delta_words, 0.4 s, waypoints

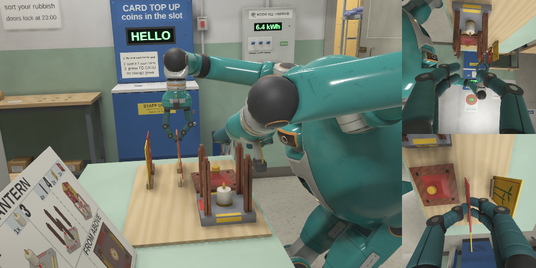R -83 295 1025, -2 100 -1, -99 -3 -10, 0, tips 0 -7 144, 12 6 146, -12 6 146. L 71 205 670, -11 49 86, -99 0 -13, 31, tips 0 25 145, 12 -24 147, -12 -24 147. Base. Camera 464, -1 27 96, 100 3 0

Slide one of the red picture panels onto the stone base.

R right 25 up 95 near 60 tipleft 1 open 1t500529479i500474485m500476485 L right 0 close 1t500500500i500500500m500500500 B500500500
